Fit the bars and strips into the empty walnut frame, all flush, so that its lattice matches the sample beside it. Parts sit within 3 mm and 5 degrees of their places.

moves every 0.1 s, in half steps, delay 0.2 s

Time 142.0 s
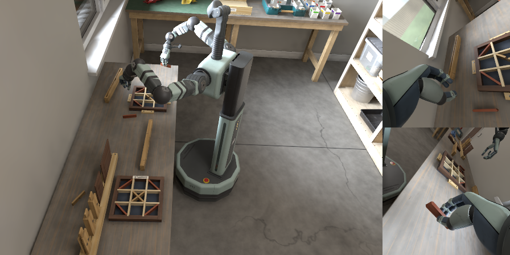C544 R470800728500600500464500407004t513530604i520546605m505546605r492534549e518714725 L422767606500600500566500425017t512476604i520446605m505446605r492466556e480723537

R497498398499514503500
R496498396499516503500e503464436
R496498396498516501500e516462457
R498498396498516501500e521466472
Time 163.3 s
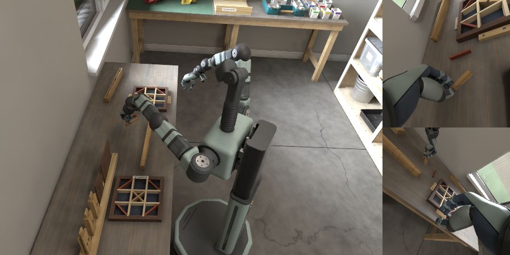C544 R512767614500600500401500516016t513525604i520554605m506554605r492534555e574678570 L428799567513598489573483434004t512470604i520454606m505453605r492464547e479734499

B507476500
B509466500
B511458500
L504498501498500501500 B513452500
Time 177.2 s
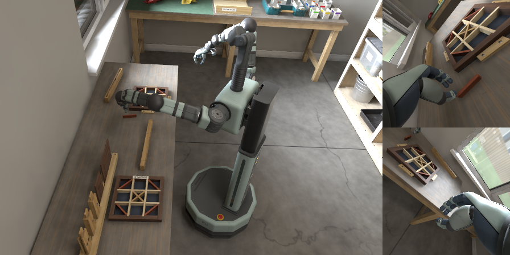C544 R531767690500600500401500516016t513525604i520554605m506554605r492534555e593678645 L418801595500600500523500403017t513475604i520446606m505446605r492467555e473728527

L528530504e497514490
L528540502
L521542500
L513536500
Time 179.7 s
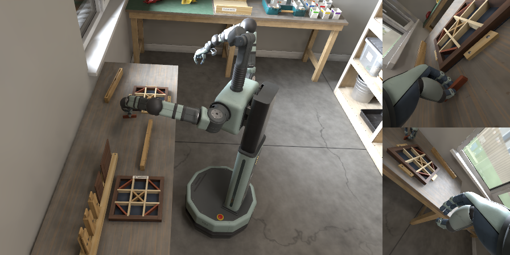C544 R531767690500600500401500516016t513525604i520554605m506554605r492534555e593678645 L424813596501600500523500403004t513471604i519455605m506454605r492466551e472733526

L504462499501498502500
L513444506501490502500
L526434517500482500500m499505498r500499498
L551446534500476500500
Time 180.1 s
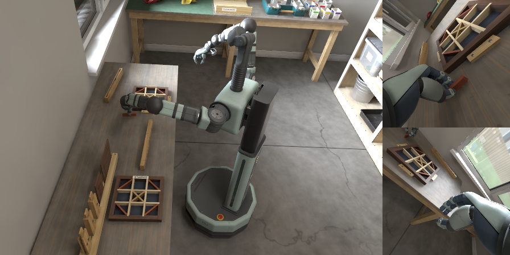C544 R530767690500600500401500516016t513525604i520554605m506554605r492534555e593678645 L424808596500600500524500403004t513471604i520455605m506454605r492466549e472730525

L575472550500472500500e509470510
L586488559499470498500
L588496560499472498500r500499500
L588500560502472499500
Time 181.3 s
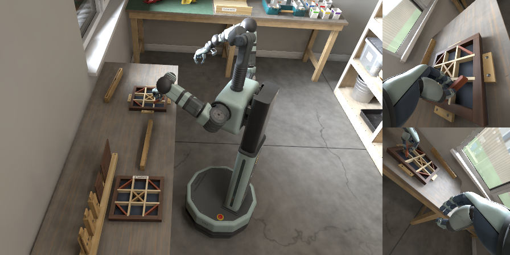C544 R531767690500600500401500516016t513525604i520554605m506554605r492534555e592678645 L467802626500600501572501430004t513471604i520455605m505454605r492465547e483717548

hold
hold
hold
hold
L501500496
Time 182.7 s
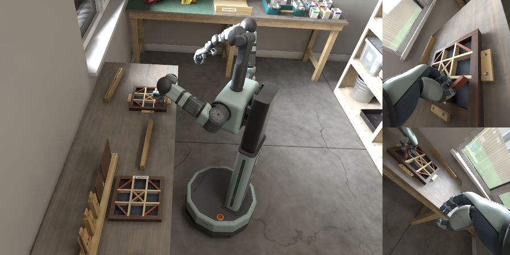C544 R531767690500600500401500516016t513525604i520554605m506554605r492534555e593678645 L467805626495600500573503432004t513471604i520455605m505454605r492465547e484719552

L503506497t502489496i498507497r499499499
L504502499
L502502499505500496500
L501502496508500493500
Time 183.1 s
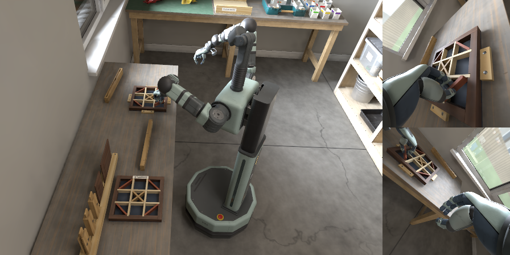C544 R531767690500600500401500516016t513525604i520554605m506554605r492534555e593678645 L467807626494600499574504433004t513471604i520455605m505454605r491464547e484720553

L498500494508500493500
L499500496
hold
L499500496
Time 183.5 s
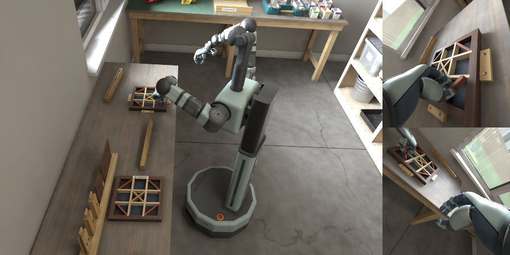C544 R531767690500600500401500516016t513525604i520554605m506554605r492534555e592678645 L467807626498600504574504433004t513471604i520455605m505454605r491464547e482720550

hold
hold
L501500497
hold
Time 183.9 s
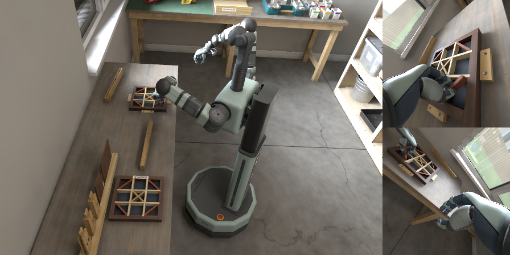C544 R531767690500600500401500516016t513525604i520554605m506554605r492534555e593678645 L467807626498600504574504433004t513471604i520455605m505454605r491464547e482721550

hold
hold
L501500497
L501504497
L501506497
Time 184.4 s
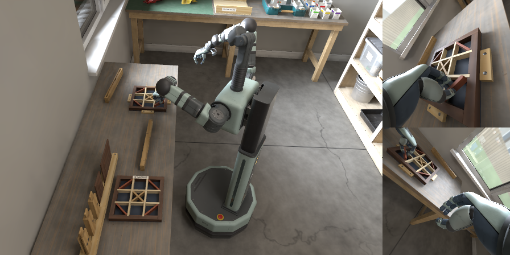C544 R531767690500600500401500516016t513525604i520554605m506554605r492534555e593678645 L467808626498600504574504433004t513471604i520455605m505454605r491464547e482721550

L501508497
L501510497
L501510497
L501508497
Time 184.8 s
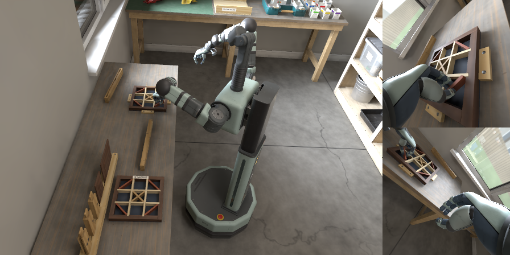C544 R531767690500600500401500516016t513525604i520554605m506554605r492534555e592678645 L467809626498600504574504433004t513471604i520455605m505454605r491464547e482722550

L501508497
L501506497
hold
hold
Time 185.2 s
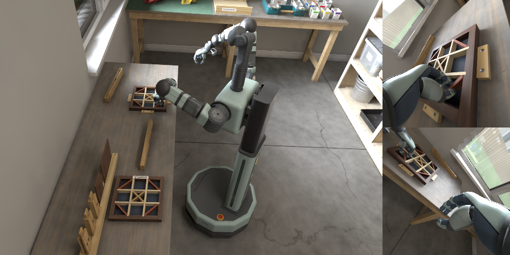C544 R531767690500600500401500516016t513525604i520554605m506554605r492534555e592678645 L467812626498600504574504433004t513471604i520455605m505454605r491464547e482723551

hold
Lt501494499i499504499m500502500
Lt500501500i500501500m500501500
Li500499500m500499500
hold
Lt500501500i500499500m500499500
Li500499500m500498500
Lt500504500i500496500m500496500
Lt500503500
Lt500502500i500495500m500496500r500501502
Lt500499500i500496500m500497500r500501504
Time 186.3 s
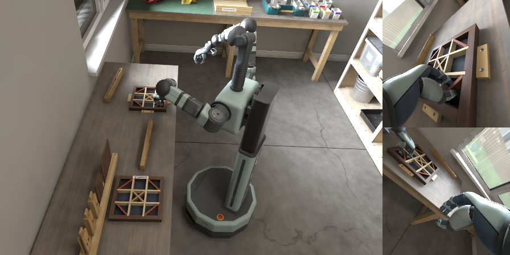C544 R531767690500600500401500516016t513525604i520554605m506554605r492534555e593678645 L467812626498600504574504433011t513475604i520451605m505450605r491464547e482723551

L501490497r500501504
L501474497t500499500r501501505
L501454491499492498500t500503500i500496500m500496500r501501504
L500438481497482499500t500507500i500493500m500493500r500501504
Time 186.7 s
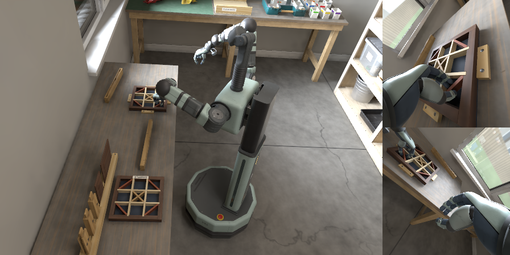C544 R531767690500600500401500516016t513525604i520554605m506554605r492534555e593678645 L467810626498600504574504433015t513475604i520447605m505447605r491465550e482723551

L499428465497472499500t500510500i500490500m500490500
L500428448497466499500t500511500i500489500m500489500
L499430437497466499500t500508500r500500501e508458472
L497434432497466497500
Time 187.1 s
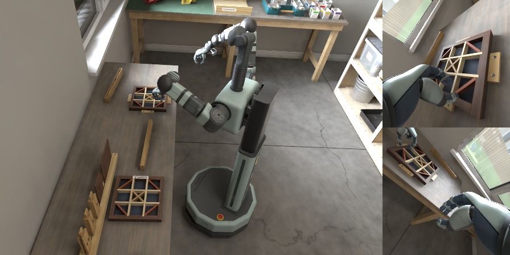C544 R531767690500600500401500516016t513525604i520554605m506554605r492534555e593678645 L467797620499600503584503445031t513482604i520439605m505439605r491466555e484714549

L496440434497468497500
L499448444497472499500e522454478
L501456456497478499500e531450486
L501466464497482499500e530456490
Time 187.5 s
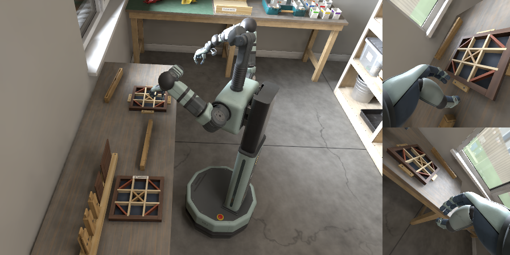C544 R531767690500600500401500516016t513525604i520554605m506554605r492534555e592677646 L466783607500600501595501467043t512488604i520433605m505433605r491466556e486705542

L501480477500488500500e522472495
L501492489500496500500
L499498496
hold
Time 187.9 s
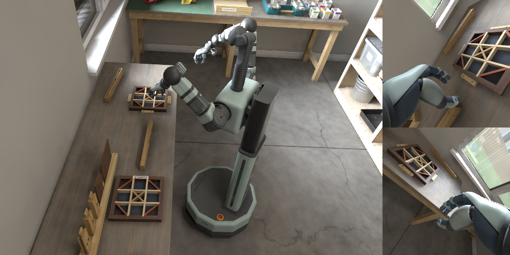C544 R531767690500600500401500516016t513525604i520554605m506554605r492534555e592677646 L466777600500600500598500479043t512489604i520433605m505433605r491466556e492696539

hold
hold
hold
hold
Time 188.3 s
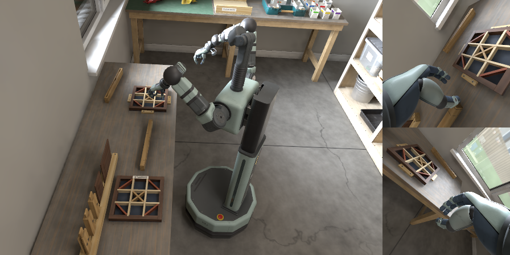C544 R531767690500600500401500516016t513525604i520554605m506554605r492534555e592678646 L466777600500600500598500478043t512489604i520433605m505433605r491466556e492695539

hold
hold
hold
hold
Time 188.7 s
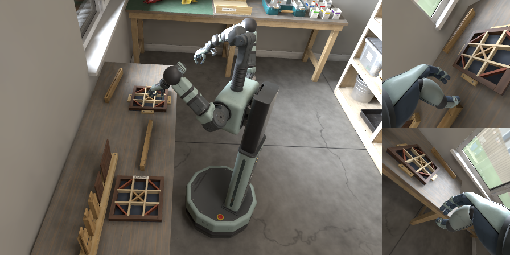C544 R531767690500600500401500516016t513525604i520554605m506554605r492534555e592677646 L466777601500600500598500478043t512489604i520433605m505433605r491466556e492695539

hold
hold
hold
hold
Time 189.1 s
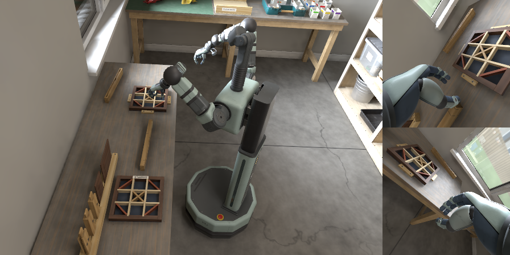C544 R531767690500600500401500516016t513525604i520554605m506554605r492534555e592677646 L466777601500600500598500478043t512489604i520433605m505433605r491466556e492695539

done
